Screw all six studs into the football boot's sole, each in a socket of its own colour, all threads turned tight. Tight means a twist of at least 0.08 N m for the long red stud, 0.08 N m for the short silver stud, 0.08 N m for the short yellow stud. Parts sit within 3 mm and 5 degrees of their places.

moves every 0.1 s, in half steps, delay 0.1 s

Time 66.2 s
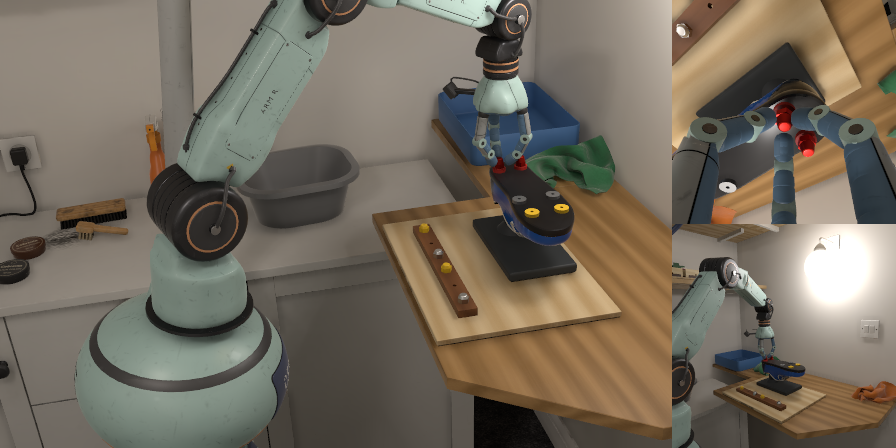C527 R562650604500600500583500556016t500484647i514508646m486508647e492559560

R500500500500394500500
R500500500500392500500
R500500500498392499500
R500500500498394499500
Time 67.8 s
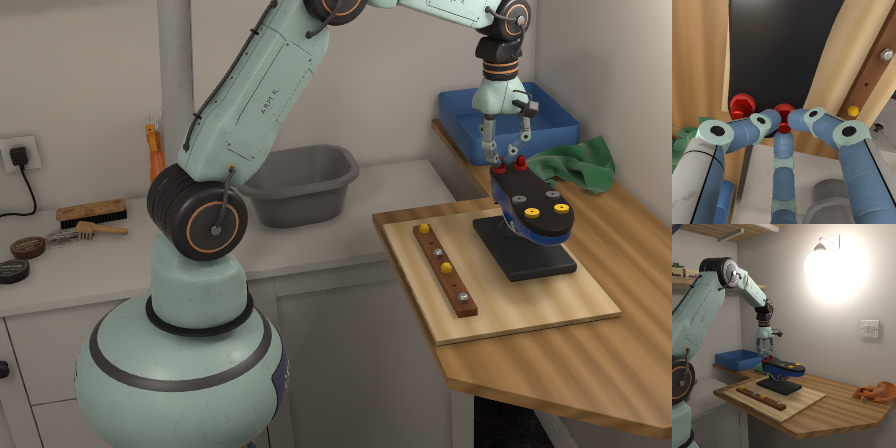C527 R562650604500600500400500509008t500488647i511506647m489506647e492559560

R500500500500544500500t500507497i492495496
R500500500500584500500
R500500500500604500500
R500500500501606498500t500508496i489496495m509493495
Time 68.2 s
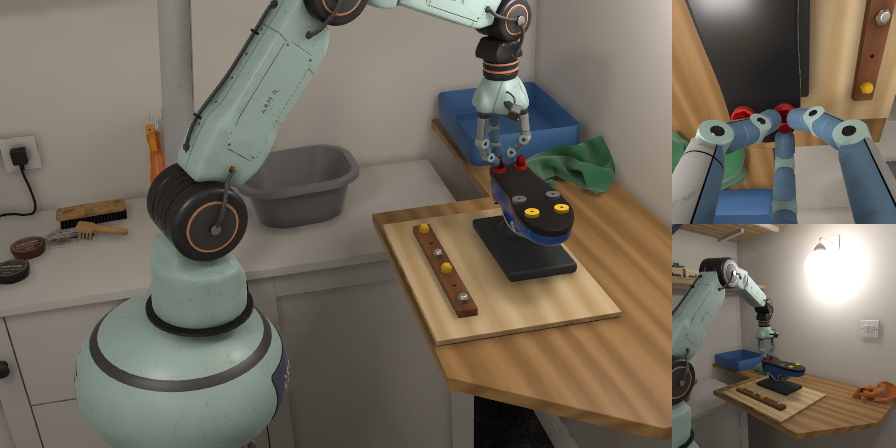C527 R562650604500600500414500551008t500489647i511505647m490507647e493559560

R500500500501606498500t500509496i488495494m510492494
R500500500500606500500t500509495i487495493
R500500500502610501500
R500500500502608501500m510491493
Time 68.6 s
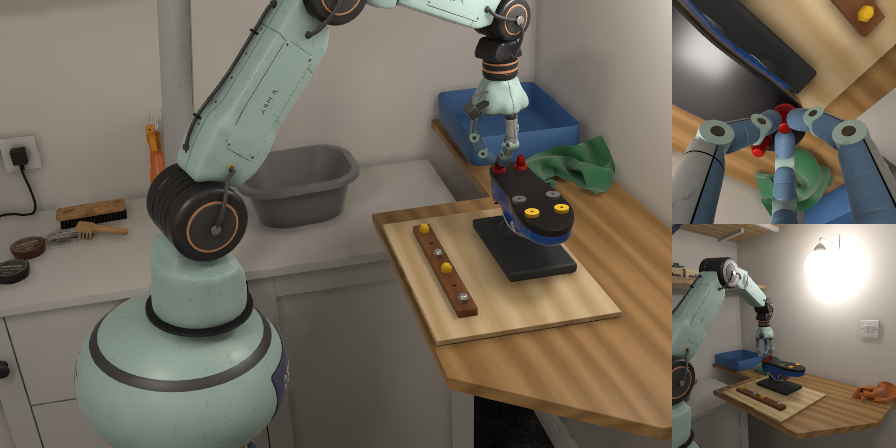C527 R562650604500600500477500597008t500489647i511505647m490507647e492559560

R500500500500608500500m510491494
R500500500500606500500
R500500500501606498500
R500500500501606498500
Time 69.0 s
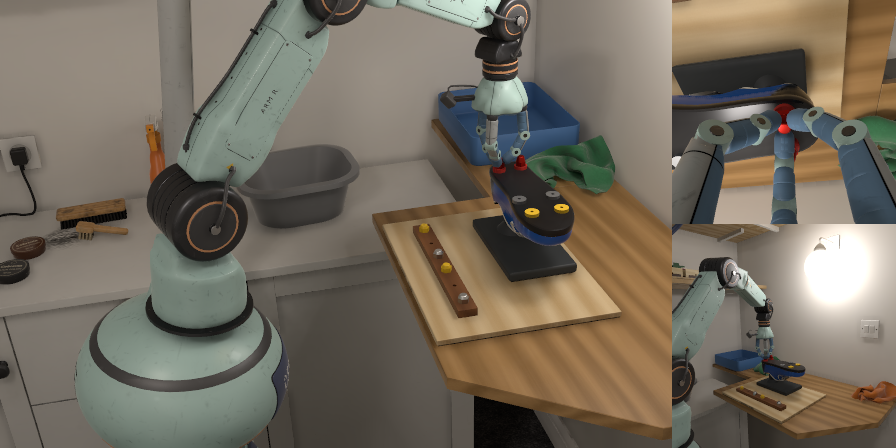C527 R562650604500600500555500583007t500489646i511505647m490506647e492559560

R500500500502608501500
R503500499502608501500
R503500499500608500500
R500500500500606500500
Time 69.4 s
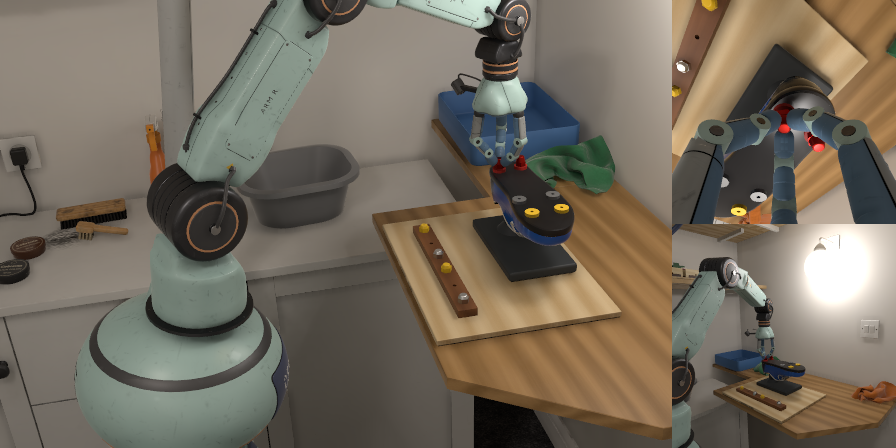C527 R562650604500600500596500527007t500488647i511505647m490506647e492559560

R500500500500606500500i487497494m509492494
R501500498501606498500
R501500498501610498500
R501500498500608500500
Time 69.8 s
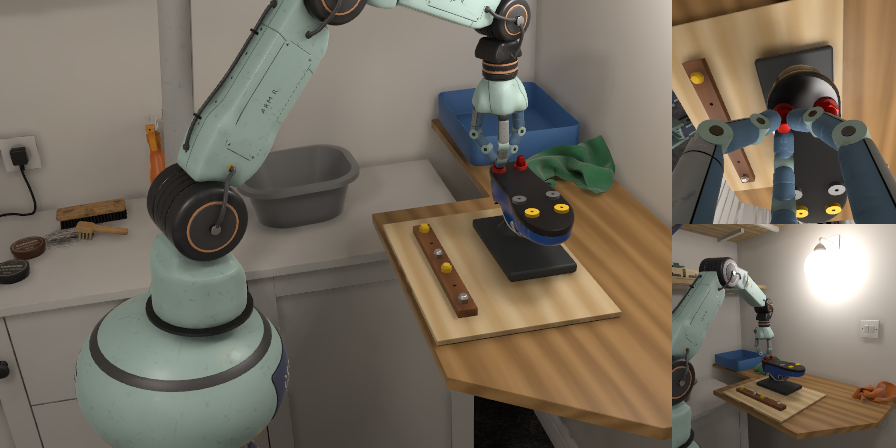C527 R562650604500600500586500449007t500488647i511505647m490506647e492559560

R501500498502608501500
R501500498501608498500
R500500500500606500500
R500502500500608500500
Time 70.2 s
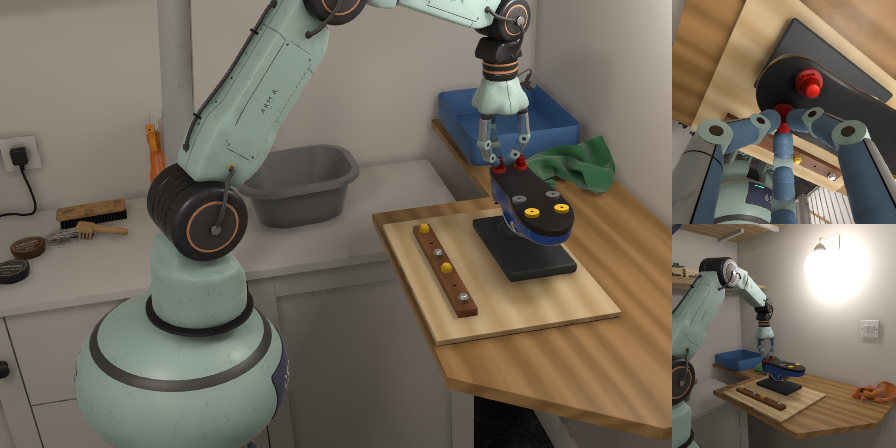C527 R562650604500600500522500402007t500488647i510505647m489505647e492559560

R501502498500610500500
R498500499500600500500t500507497i491497496m508494496
R500500500500566500500t500503499i497499499m503498499
R500502500500528500500t500499500i501501500m499501500
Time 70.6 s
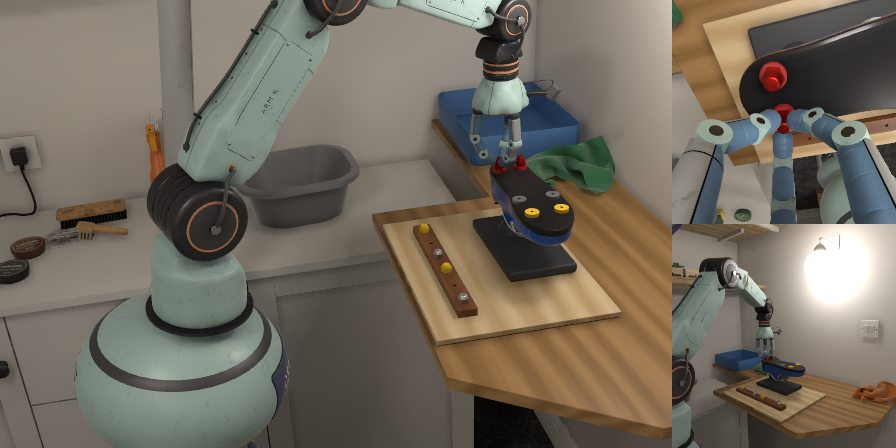C527 R562650604500600500446500416008t500488647i510506647m489505647e493559560

R500502500500508500500t500497500i503502500m497502500
Rt500496500i503502500
hold
Ri502501500
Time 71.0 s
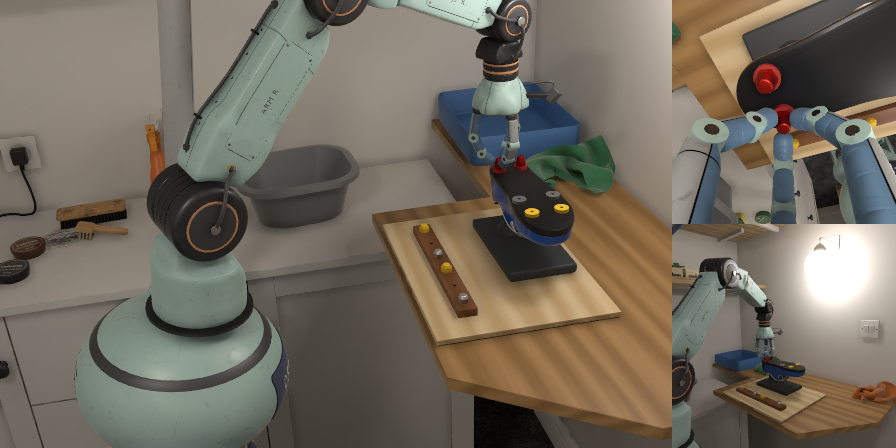C527 R562651604500600500435500424014t500484647i513507647m486507647e493559560

R500498500501492498500
R500498500500454500500
R498498499500414500500
R500498500500396500500
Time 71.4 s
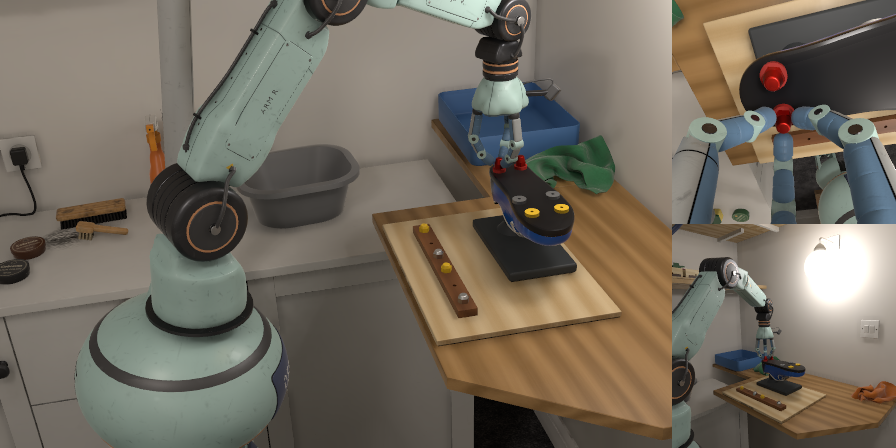C527 R562650604500600500455500411017t500483647i514508647m486508647e492559560

R500498500500394500500
R500500500498394499500
R500500500498392499500
R500500500499394502500
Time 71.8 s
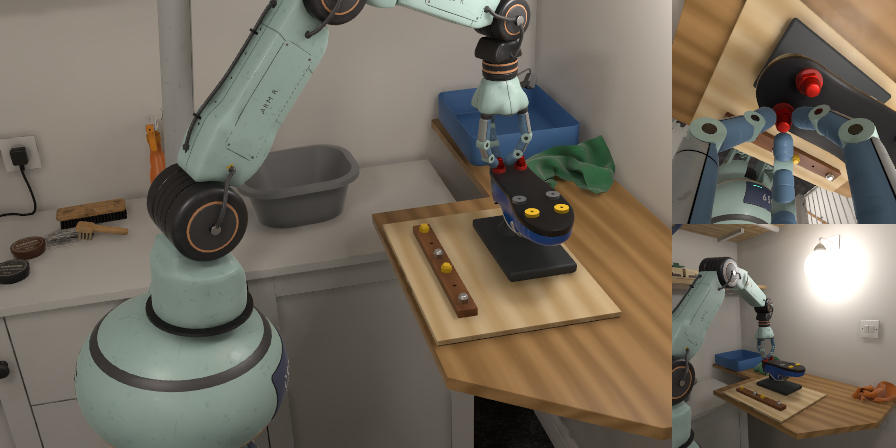C527 R562650604501600500533500406017t500483647i514508647m486508647e492559560

R500500500499392502500
R500500500500392500500
R500500500500394500500
R500500500500392500500
